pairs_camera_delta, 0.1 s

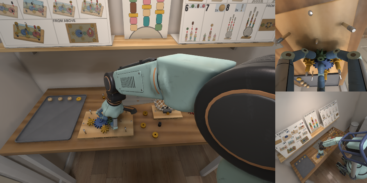R -130 141 573, -25 70 67, -58 45 -68, 30, tips 0 -24 132, 19 11 132, -20 11 132. Base. Head -3 42. Camera 518, 0 -74 -67

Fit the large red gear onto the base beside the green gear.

position x=+0 y=-2 z=-1 grip=+1 thumb thumb_x=+0 thumb_y=+0 thumb_z=+0 index index_x=+0 index_y=+0 index_z=+0 middle middle_x=-1 middle_y=+0 middle_z=+0 | base forward=+0 left=+0 turn_left=+0.0
